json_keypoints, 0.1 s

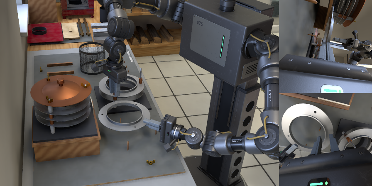R 540 -117 173, 0 0 -100, 1 -100 0, 24. L 496 48 98, 44 -90 1, 1 1 100, 2. Base. Camera 1291 1017 1019, -52 -67 -53, -80 60 3
{"right": {"points": [539.9, -117.1, 292.6, 540.0, -95.1, 172.6, 540.4, -139.5, 172.7]}, "left": {"points": [442.5, 155.4, 97.1, 495.6, 47.9, 109.3, 495.4, 47.6, 87.4]}, "base": [0.0, 0.0, 0.000]}

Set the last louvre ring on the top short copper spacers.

{"right": {"points": [540.0, -116.8, 304.5, 540.2, -94.9, 184.4, 540.6, -139.3, 184.5]}, "left": {"points": [450.0, 143.3, 85.6, 509.0, 38.5, 92.6, 508.1, 38.6, 72.6]}}
